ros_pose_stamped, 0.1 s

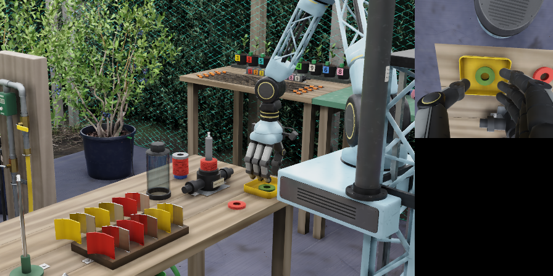R 525 -119 68, 0 0 -100, -14 99 0, 59, tips 0 -42 176, 30 41 179, 0 40 178, -30 41 179. Camera -770 1302 745, 72 -64 -28, -66 -75 0
pose: {position: {x: 0.5251, y: -0.1188, z: 0.0682}, orientation: {x: 0.072, y: -0.997, z: 0.001, w: 0.002}}
gripper: {position: 0.0588}
thumb: {thumb_x: 0.0000, thumb_y: -0.0419, thumb_z: 0.1762}
index: {index_x: 0.0303, index_y: 0.0409, index_z: 0.1785}
middle: {middle_x: 0.0000, middle_y: 0.0402, middle_z: 0.1784}
ring: {ring_x: -0.0303, ring_y: 0.0407, ring_z: 0.1785}

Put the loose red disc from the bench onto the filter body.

pose: {position: {x: 0.5251, y: -0.1189, z: 0.0682}, orientation: {x: 0.071, y: -0.997, z: 0.001, w: 0.001}}
gripper: {position: 0.1213}
thumb: {thumb_x: 0.0000, thumb_y: -0.0829, thumb_z: 0.1792}
index: {index_x: 0.0303, index_y: 0.1069, index_z: 0.1695}
middle: {middle_x: 0.0000, middle_y: 0.0752, middle_z: 0.1814}
ring: {ring_x: -0.0303, ring_y: 0.1067, ring_z: 0.1695}
